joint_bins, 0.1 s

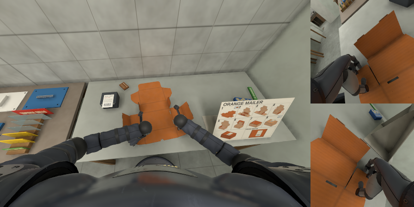R joints 10 26 -50 97 2 -100 125, 378 -201 12, -3 16 -99, 20 -97 -17, 19, tips 17 24 106, 17 73 109, 6 43 74, -10 40 66, -22 39 60. L joints 24 23 -76 96 25 -108 171, 312 122 11, 3 -17 -98, 20 -97 17, 19, tips 17 -24 107, 16 -73 110, 6 -44 74, -10 -40 66, -21 -39 60. Torso joints 849. Base. Head 0 58. Camera 119 0 766, 53 0 -85, 0 -100 0

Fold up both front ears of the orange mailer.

128 129 130 133 130 125 127 44 128 128 128 129 127 128 128 128 128 128 128 128 128 128 128 128 129 130 133 129 126 128 45 128 128 128 128 129 127 128 128 128 128 128 128 128 128 128 128 128 128 128 128 128
